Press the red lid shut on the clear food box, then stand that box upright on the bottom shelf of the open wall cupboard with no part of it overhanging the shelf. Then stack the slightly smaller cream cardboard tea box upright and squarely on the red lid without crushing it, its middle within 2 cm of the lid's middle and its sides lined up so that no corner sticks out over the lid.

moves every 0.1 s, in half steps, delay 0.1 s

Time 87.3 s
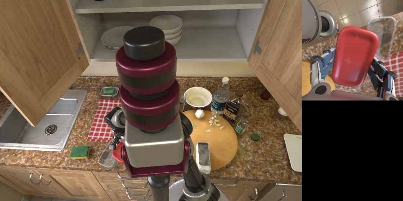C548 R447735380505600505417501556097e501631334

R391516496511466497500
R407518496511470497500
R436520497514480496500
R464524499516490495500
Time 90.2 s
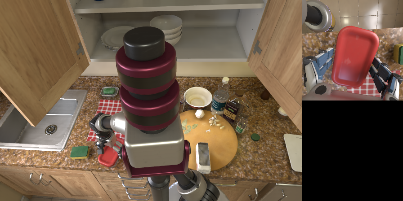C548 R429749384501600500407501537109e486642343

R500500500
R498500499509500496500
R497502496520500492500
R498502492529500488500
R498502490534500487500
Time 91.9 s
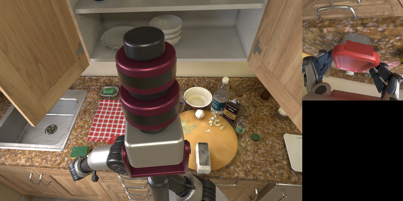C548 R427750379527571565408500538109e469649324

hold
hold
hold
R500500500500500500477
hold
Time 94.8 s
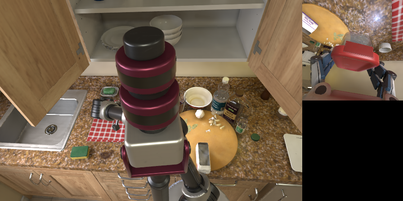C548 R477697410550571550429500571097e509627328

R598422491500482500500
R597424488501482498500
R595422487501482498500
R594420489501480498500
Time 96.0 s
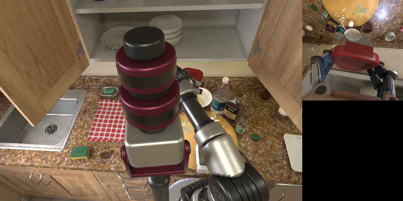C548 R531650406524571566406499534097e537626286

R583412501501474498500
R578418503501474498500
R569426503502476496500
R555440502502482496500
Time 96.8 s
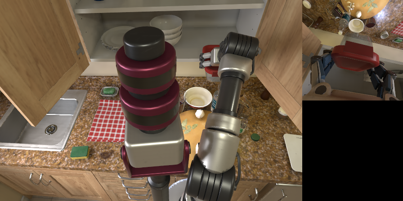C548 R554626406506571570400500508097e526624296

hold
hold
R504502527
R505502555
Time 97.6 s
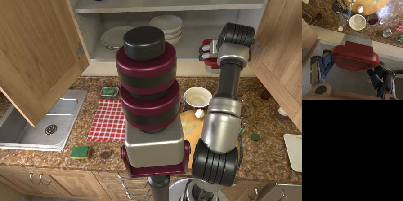C548 R556627426506571570400500509097e532622313

R511506615
R510506608
R508506595
R508508583
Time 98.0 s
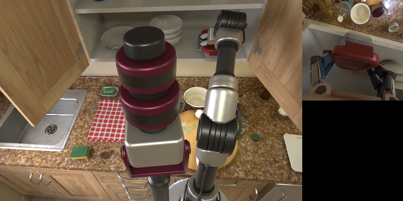C548 R558628444506571570400500509097e537625334

R505512566
R505516550
R503518529
R502518513
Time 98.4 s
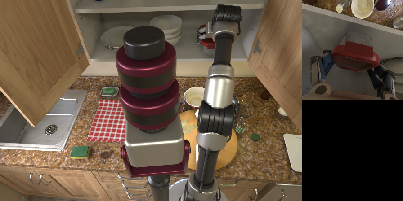C548 R559631457506571570400500509097e539629344

R501512503
hold
hold
R501500503500500500500
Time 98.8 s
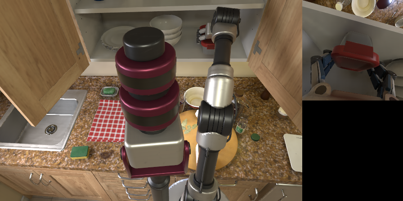C548 R559632457507570571400501509097e539629343

hold
hold
hold
hold
R500502500500500500517
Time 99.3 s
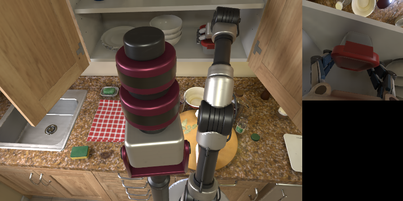C548 R559632458507570571400501509097e539629343

hold
hold
hold
hold
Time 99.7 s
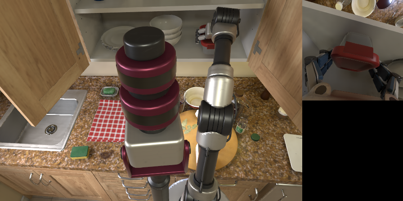C548 R559632458507570571400501509114e539629343

hold
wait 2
R497500471
R495500441
R492494405
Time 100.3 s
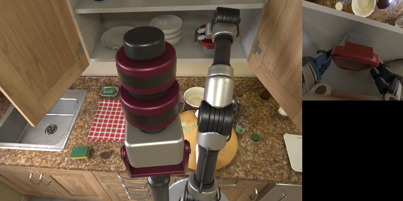C548 R559632456506570571400501509114e538626337

R491490389
R491494382497500501500
R489498381495500502500
R488516382488500501500
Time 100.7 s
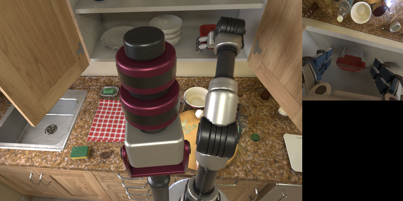C548 R557631434506570571400500508114e533622315

R487540389483500502500
R488566400474500502500
R489582406469500504500
R490590413464500503500
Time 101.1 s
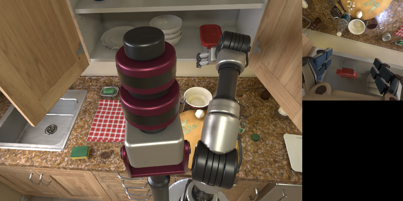C548 R555639413506577563400500508114e528623300

R490594417464500503500
R489596419462500503500
R488598421461500504482
R489602426460500503500
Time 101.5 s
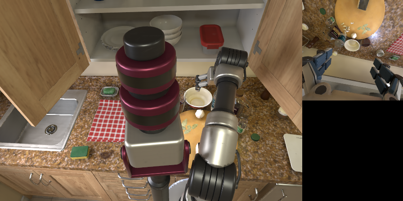C548 R553657397504590544400500508114e526624294

R490604434460498503500
R490608438460498503500
R491608441462500503500
R492610443465500502500
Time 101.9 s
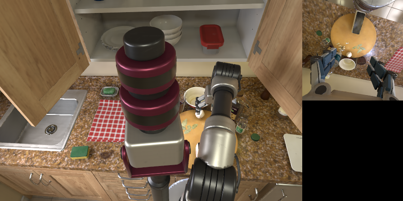C548 R551678384502598520400500508096e526624294

R491610445467500503500
R491610445469500504500
R492610448471500503500
R492610448474500502500
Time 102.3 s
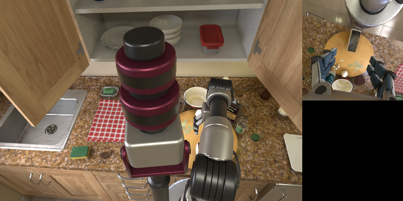C548 R549699374500600498400500508096e528623297

R493610453477500501500
R496604466483500502500
R497594480488500501500
R498576490
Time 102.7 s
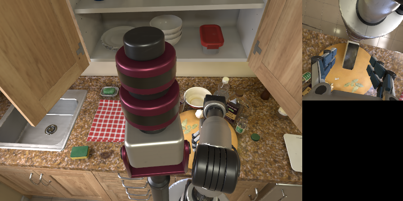C548 R548720366499599484400500508096e530622305

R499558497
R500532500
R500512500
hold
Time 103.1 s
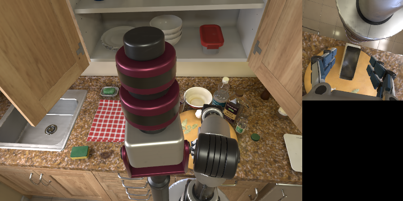C548 R548730365499598482400500508096e531622310

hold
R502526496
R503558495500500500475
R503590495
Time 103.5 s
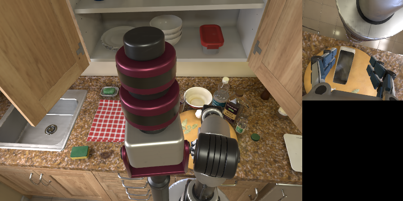C548 R548733365499598483400500508096e532622312

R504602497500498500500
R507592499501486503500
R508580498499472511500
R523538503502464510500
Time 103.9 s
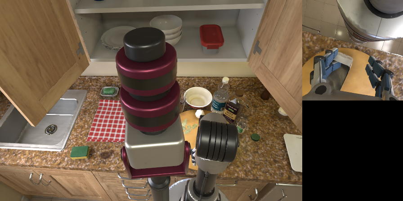C548 R550749365503598482400503502078e535624326

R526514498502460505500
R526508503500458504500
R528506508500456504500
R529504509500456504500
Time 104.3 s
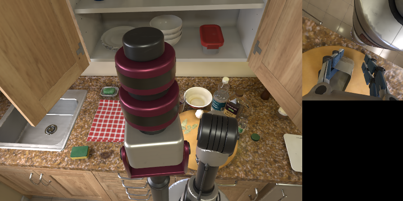C548 R555752365505599484403501477067e537624327

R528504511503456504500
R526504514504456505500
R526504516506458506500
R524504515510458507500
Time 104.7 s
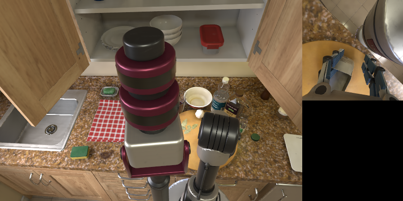C548 R560752367508599488413501451066e538624327

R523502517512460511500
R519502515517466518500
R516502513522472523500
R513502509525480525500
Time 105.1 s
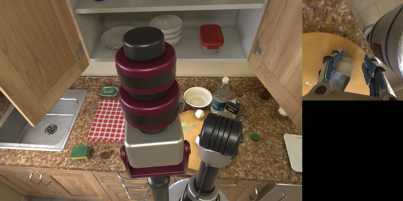C548 R564752370499600501429500430067e540624325

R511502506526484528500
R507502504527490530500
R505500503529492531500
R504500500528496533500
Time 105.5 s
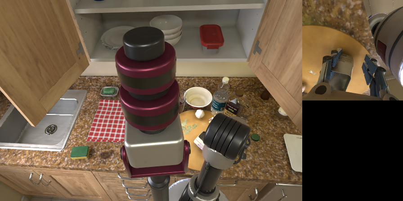C548 R565753370482597515434500424069e545624324

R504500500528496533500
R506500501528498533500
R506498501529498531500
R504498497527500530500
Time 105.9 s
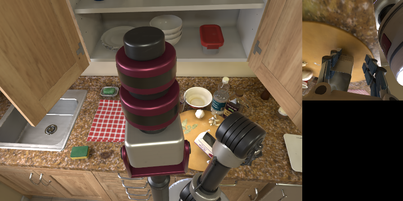C548 R566753370462587532436500423071e557627326

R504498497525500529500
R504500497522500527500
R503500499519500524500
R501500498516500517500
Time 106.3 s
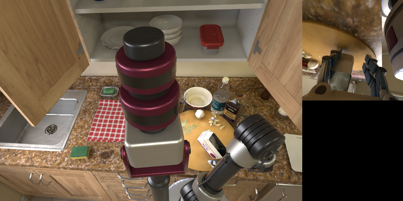C548 R567753370446572544436500423071e571633327

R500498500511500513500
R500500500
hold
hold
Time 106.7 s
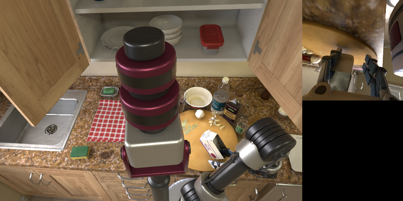C548 R567753370441564549436500423071e575635327

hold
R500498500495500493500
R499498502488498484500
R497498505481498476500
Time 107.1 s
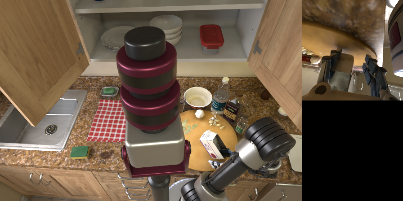C548 R567753370444569546436500423071e572633327

R497500505478498473500
R499500506475498471500
R500498504474496468500
R499498506474496468500
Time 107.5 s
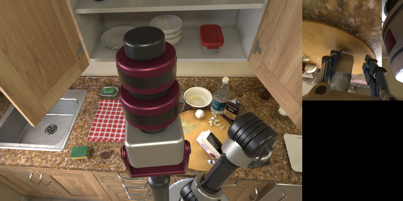C548 R567753371461587530438499421071e558628327

R499498506476498469500
R499500506476498469500
R500500504477498467500
R502502505477498467500
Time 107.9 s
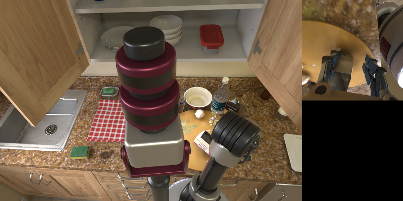C548 R567753372478596516439500421071e547625326

R502502505478498470500
R501502507480498474500
R501502507481498476500
R500500504483500477500
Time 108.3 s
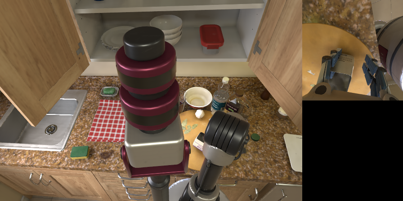C548 R567753373497600503440500420071e542624328

R499498502485500481500
R500488500490500485500
R500478500492500489500
R499470502495500493500
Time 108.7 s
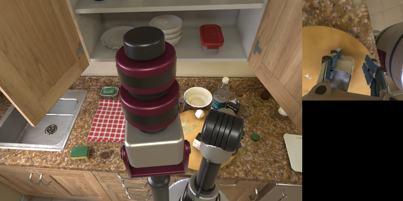C548 R567751373508600494440500420071e540624328

R497470501
R497480501
hold
hold
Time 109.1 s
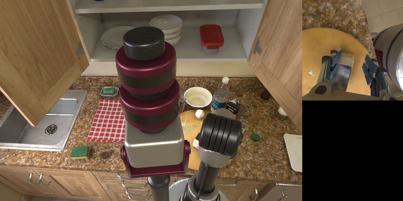C548 R566747374510599493441501420071e538624325

hold
R497474501
R496448503
R495420504503500504500
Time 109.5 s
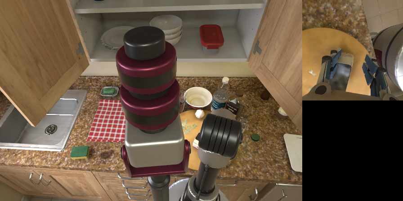C548 R566742374510599493441500420071e536623322

R495416504506500510500
R498440508513500518500
R500474509518500526525
R502498513521498532500
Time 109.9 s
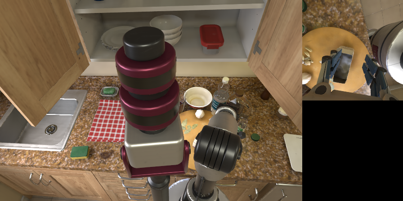C548 R565731375499600501441500420072e533622314

R504500514523498533500
R502498513523498533500
R502498510524500531500
R501500512524500531500
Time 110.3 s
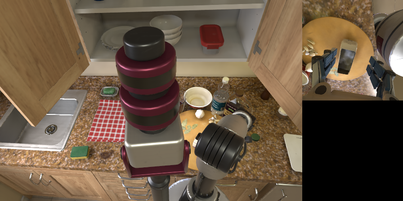C548 R566730377478596516442500419096e536622316

R501500512524500531500
R501498512523498533500
R503498511523498533500
R503498511523498533500
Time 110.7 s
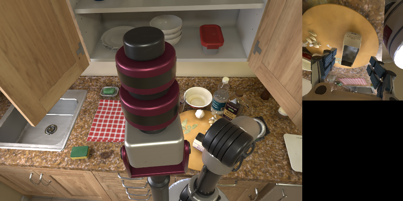C548 R566730380458585530442500418096e544624320

R502498510522500530500
R502498510522500527500
R502498510518500526500
R502498508514500521500
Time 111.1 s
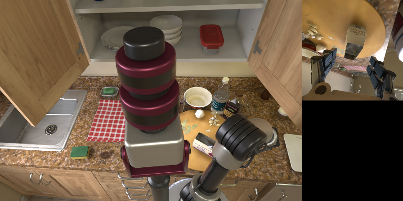C548 R566730382442571541443501418096e554626325

R502500505510500515500
R501500503507500508500
hold
R500500500
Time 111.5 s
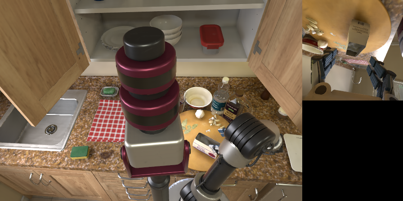C548 R567730382437564544443501418096e559628326

hold
hold
hold
R500522500
R501546498
